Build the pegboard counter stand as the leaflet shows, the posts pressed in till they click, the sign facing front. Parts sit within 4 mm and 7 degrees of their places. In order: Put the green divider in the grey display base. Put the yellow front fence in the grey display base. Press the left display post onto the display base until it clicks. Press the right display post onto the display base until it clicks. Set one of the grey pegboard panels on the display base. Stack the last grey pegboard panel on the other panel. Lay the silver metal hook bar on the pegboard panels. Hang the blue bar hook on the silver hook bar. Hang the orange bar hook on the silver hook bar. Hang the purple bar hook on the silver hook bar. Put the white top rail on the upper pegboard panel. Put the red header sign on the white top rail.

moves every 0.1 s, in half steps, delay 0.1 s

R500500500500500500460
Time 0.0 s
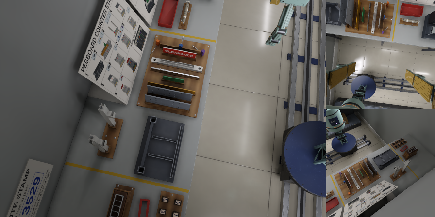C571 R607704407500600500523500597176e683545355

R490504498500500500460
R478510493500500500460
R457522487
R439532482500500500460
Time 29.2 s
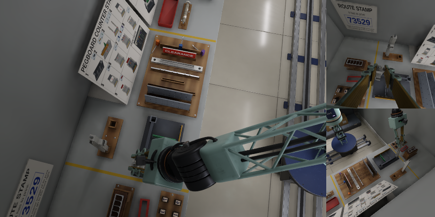C571 R481717279453588511523500597028e614574285

R500516500
R498516501
R498516501
R498518501
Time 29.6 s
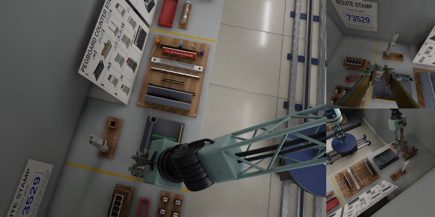C571 R480720279452587511522500597028e614575285

R498520501
R498522501
hold
hold
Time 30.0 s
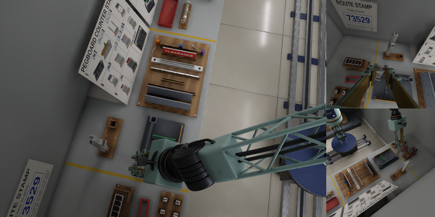C571 R480720279452587511522500597028e614576285

R498514501
R500506500
R503500500
R503494500
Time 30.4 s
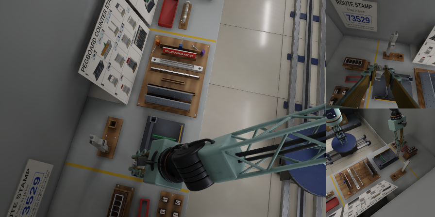C571 R481720279452587511523500597028e614575285

hold
hold
R500500500500500503500
hold
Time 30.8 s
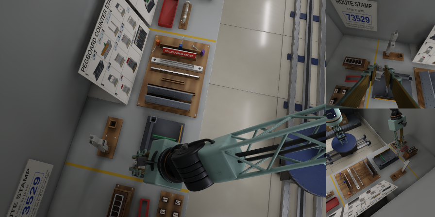C571 R481720279453587511523500597028e614575285

hold
hold
R500500500500500500514
hold
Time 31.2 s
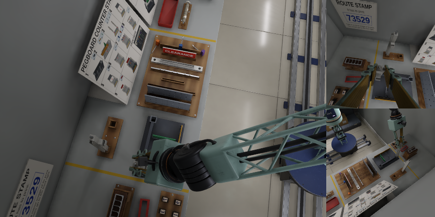C571 R481720279452587511523500597029e614575285

hold
hold
R500500500
R494488502500500497500
